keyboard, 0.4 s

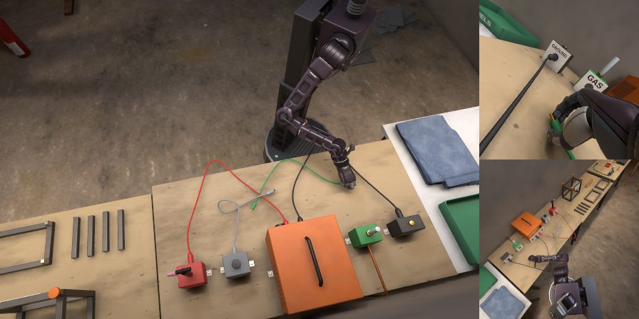R 459 1255 482, 16 98 -14, 37 -19 -91, 19, tips 13 24 104, 19 57 105, 5 56 105, -8 34 55, -18 33 50. Base. Camera 2123, -3 90 44, 100 3 0

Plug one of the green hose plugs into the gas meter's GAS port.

> a7 f1 i1 e8 l16 z4
